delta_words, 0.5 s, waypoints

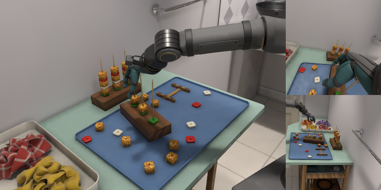R -64 383 678, -40 91 -8, -26 -3 96, 32, tips 13 8 105, 13 70 106, 5 36 62. Base. Camera 578, -2 51 86, 100 5 0

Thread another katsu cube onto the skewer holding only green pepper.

R left 2 down 142 near 26 tipnear 1 cw 5 tipright 4 open 1t500502500i500499500m500500500 B500500500
